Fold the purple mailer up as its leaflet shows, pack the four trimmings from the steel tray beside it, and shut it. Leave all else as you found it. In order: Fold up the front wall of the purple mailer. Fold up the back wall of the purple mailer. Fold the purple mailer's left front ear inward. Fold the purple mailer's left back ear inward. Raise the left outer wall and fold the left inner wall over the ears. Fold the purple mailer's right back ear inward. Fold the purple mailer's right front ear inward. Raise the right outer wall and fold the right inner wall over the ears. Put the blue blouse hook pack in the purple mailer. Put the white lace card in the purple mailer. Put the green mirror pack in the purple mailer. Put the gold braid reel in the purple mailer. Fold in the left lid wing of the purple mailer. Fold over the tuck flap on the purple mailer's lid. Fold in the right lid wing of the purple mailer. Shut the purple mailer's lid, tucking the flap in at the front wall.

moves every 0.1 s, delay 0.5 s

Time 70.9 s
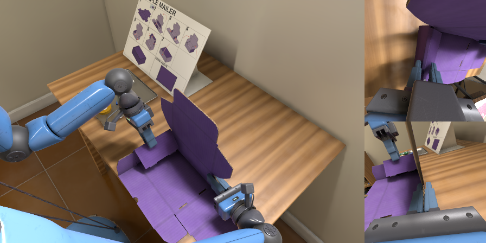C551 R520681345450521584586502550006e479640271 L474677371531592477556462426030e388645348

R501500501 L481484509487483501500
R502500500499501499500 L480488508484478507500
R504501500499502499500 L479492508481476510480
R506501500499503499500 L479497509480476511500
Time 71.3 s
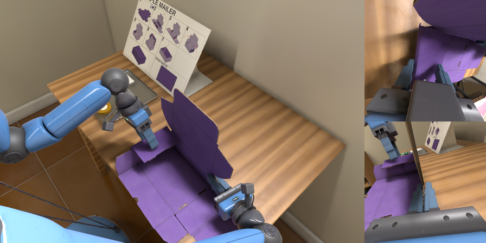C551 R520681345450521584586502550006e479640271 L472675372539589477555457428050e382645346

R508500500499504498500 L480501510479476511500
R508500500499504498500 L481504510479476511500
R506501500499503499500 L482506506479476510484
R505501500499503499500 L484507500480475510500
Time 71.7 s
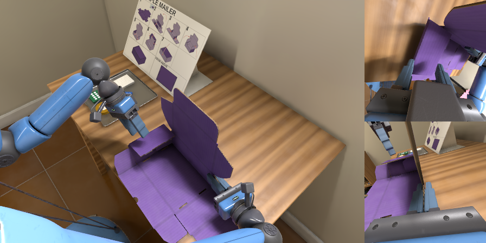C551 R521681345451521585587502550006e479640271 L462668376543585469576447463050e380645344

R504501500499501498500 L484509493481475510500
R502501499499498498500 L482512486482474509500
R500502499499495498500 L483514483484475508500
R499502499499491498500 L486512484488480506500
